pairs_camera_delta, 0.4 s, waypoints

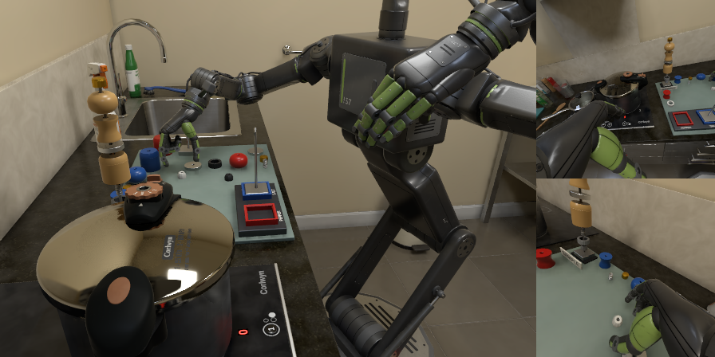R -230 -50 1073, 15 98 11, -92 18 -35, 43, tips 15 7 124, 15 86 126, 6 44 74, -10 40 66, -22 39 59. L 181 -80 585, -17 68 71, 90 -19 40, 96, tips 15 12 123, 21 -106 124, 4 -106 125, -13 -107 122, -28 -104 102. Base. Camera 487, 0 -90 -44

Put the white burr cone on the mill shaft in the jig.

R: position x=-6 y=-1 z=+5 rotation rx=+0.0 ry=-0.1 rz=-0.2 grip=-1 thumb thumb_x=+0 thumb_y=+0 thumb_z=+0 index index_x=+0 index_y=+0 index_z=+0 middle middle_x=+0 middle_y=+0 middle_z=+0 ring ring_x=+0 ring_y=+0 ring_z=+0 little little_x=+0 little_y=+0 little_z=+0 | L: position x=+0 y=+0 z=+0 rotation rx=+0.0 ry=+0.0 rz=+0.0 | base forward=+0 left=+0 turn_left=+0.0
